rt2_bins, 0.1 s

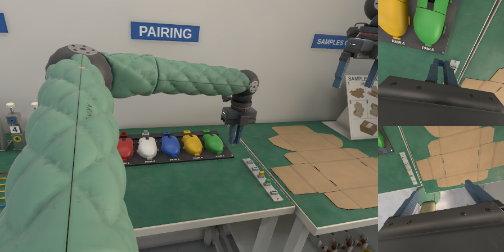R 644 -438 332, 0 0 -100, 0 -100 0, 110. L 790 -170 78, -2 1 -100, -3 -100 -1, 14. Base. Camera 123 217 494, 85 -27 -45, -26 -96 8

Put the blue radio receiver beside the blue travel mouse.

0 128 128 128 128 128 128 0 143 144 128 129 131 130 255 128 128 128
